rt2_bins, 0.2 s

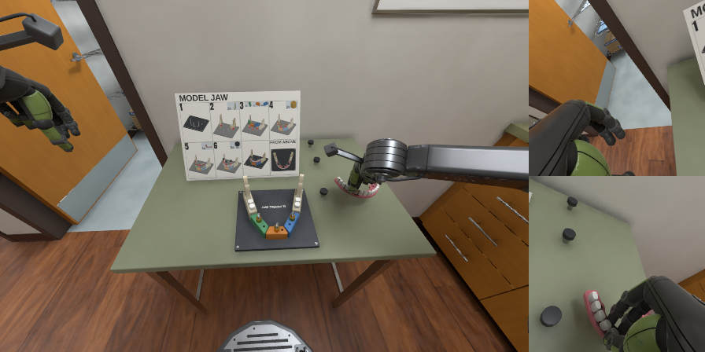R 470 -289 935, 1 0 -100, 85 -52 1, 2, tips 16 38 124, 23 57 124, 3 53 125, -10 42 57, -22 41 52. L 433 369 1157, 1 1 -100, -86 -50 -2, 40, tips 15 -19 125, 24 -74 126, 6 -74 125, -10 -40 66, -22 -39 59. Base. Head -3 44. Camera 104 -4 1354, 72 -3 -70, -5 -100 0

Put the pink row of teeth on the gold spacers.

0 98 161 140 129 127 125 255 128 128 128 128 128 128 128 128 128 127 129 127 128 128 128 128 128 128 128 128 128 149 128 128 128 128 128 128 128 128 128 128 128 128 128 128 128 128 128 128 128 128
